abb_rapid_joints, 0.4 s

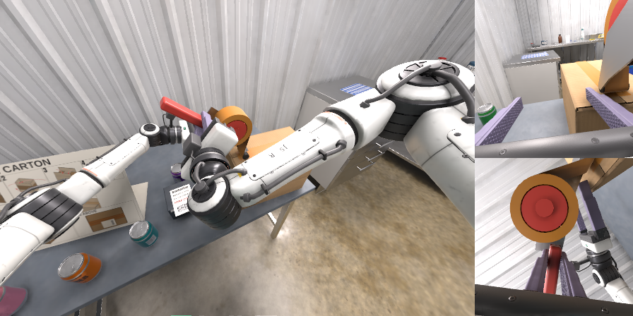R joints 99 3 -108 118 9 -97 -118, 511 92 1135, 97 24 -10, -23 63 -74, 22. L joints 55 28 -54 58 130 -50 -80, 658 50 985, 34 -91 -22, -93 -36 4, 128. Torso joints 395. Base. Head 0 46. Camera 149 0 1365, 70 0 -71, 0 -100 0
T_ROB_R: MoveAbsJ [99.2,2.6,-108.1,117.6,9.1,-97.1,-117.5], vmax, fine, tool0;
T_ROB_R: g_MoveTo 21.8;
T_ROB_L: MoveAbsJ [54.8,28.3,-53.5,57.7,130.5,-49.9,-80.1], vmax, fine, tool0;
T_ROB_L: g_MoveTo 127.8;
Set_torso [394.7];
Set_base [0.0,0.0,0.0];
Set_head [-0.1,45.7];

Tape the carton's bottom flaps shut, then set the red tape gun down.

T_ROB_R: MoveAbsJ [97.8,-6.9,-108.3,110.7,10.8,-99.5,-119.6], vmax, fine, tool0;
T_ROB_R: g_MoveTo 0.0;
T_ROB_L: MoveAbsJ [54.8,28.3,-54.6,57.7,128.7,-49.2,-80.9], vmax, fine, tool0;
T_ROB_L: g_MoveTo 127.7;
Set_base [0.0,-0.1,0.0];
